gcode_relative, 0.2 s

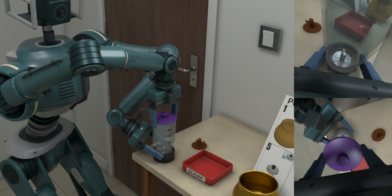R 431 73 152, 0 0 -100, 42 91 0, 82. L 429 73 30, 87 11 -48, 12 -99 0, 78. Base. Camera 903 -986 781, -41 81 -43, 89 45 -1

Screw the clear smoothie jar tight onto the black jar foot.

T1 G91 G1 X0.0 Y0.0 Z0.0 A-0.2 B-0.1 C-8.7 S70.0
T2 G91 G1 X0.0 Y0.0 Z0.0 A0.0 B0.0 C0.0 S65.1
